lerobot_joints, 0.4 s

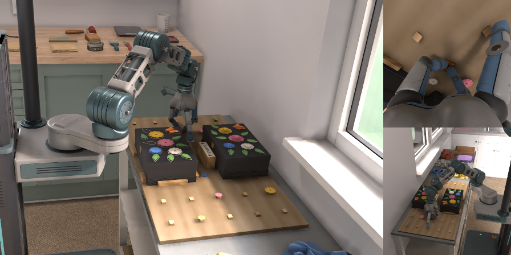R joints 42 -89 48 76 0 56 46, 508 240 41, 0 0 -100, 100 3 0, 5, tips 0 -11 156, 116 0 145, 0 13 156, -116 0 145. Torso joints 535. Base. Camera 45 -1431 837, 26 87 -42, 96 -26 7
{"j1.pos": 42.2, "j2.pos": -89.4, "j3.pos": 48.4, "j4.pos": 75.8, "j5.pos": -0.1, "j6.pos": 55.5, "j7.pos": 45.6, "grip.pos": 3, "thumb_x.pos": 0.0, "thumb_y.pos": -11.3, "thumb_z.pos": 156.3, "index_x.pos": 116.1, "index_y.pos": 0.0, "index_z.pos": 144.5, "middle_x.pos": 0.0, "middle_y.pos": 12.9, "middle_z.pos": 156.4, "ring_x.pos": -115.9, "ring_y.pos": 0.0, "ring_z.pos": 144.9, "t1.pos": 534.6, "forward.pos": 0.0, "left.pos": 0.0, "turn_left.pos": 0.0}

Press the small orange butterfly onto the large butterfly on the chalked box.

{"j1.pos": 42.0, "j2.pos": -89.3, "j3.pos": 46.5, "j4.pos": 76.0, "j5.pos": -0.1, "j6.pos": 57.2, "j7.pos": 45.3, "grip.pos": 0, "thumb_x.pos": 0.0, "thumb_y.pos": -8.3, "thumb_z.pos": 154.8, "index_x.pos": 105.3, "index_y.pos": 0.0, "index_z.pos": 151.3, "middle_x.pos": 0.0, "middle_y.pos": 7.4, "middle_z.pos": 153.7, "ring_x.pos": -105.4, "ring_y.pos": 0.0, "ring_z.pos": 151.7, "t1.pos": 534.6, "forward.pos": 0.0, "left.pos": 0.0, "turn_left.pos": 0.0}
